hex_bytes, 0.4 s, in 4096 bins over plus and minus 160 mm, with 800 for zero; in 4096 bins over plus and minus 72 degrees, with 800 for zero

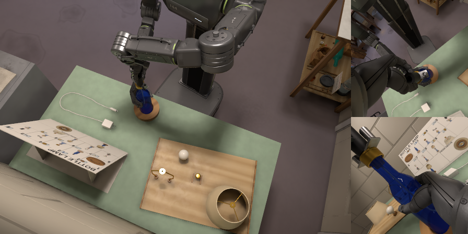R -112 993 501, 67 3 -74, -74 -1 -67, 46, tips 13 8 105, 18 66 105, 4 67 106, -10 68 102, -23 77 91. L -124 835 516, -13 91 -39, -34 -41 -85, 27, tips 13 -20 104, 20 -58 105, 5 -61 105, -9 -36 47, -18 -35 42. Base. Camera 1126, 2 92 39, 100 -2 0

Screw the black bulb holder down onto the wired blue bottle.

8008008008008008009DC8008008008008008008008008008008008008008008007FD7FE8067FF7F8811D9D800800800800800800800800800800800800800800800800800800
